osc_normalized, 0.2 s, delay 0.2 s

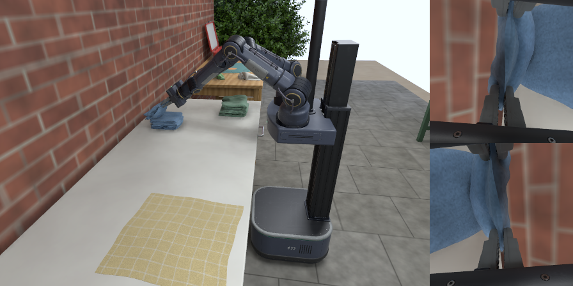R 745 -64 947, 84 4 -53, 53 -2 85, 6. L 748 40 948, 84 -9 -53, -53 2 -85, 6. Base. Camera 227 1448 1457, 15 -88 -46, -99 -15 -3

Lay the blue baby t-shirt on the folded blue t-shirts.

[-0.059, 0.002, -0.057, 0.001, -0.042, 0.002, 1.00, -0.062, 0.000, -0.055, -0.002, -0.043, 0.001, 1.00, 0.000, 0.000, 0.000]
